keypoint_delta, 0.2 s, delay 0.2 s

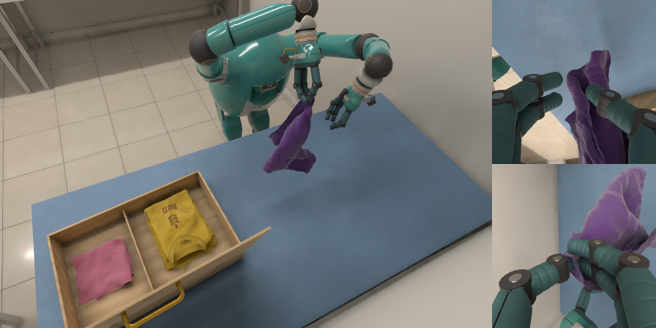R 212 547 621, 17 79 -59, -40 60 69, 0, tips 0 -1 142, 12 2 143, -12 6 146. L 338 699 681, -26 96 -1, -1 -1 -100, 23, tips 0 21 146, 12 -19 147, -12 -19 146. Base. Camera 1030, 4 82 57, 100 -5 0

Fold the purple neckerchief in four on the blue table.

R500499501500500499500500499t500520486i500484492m500480488 L513508505487494475481495513t500509500i500491500m500491500
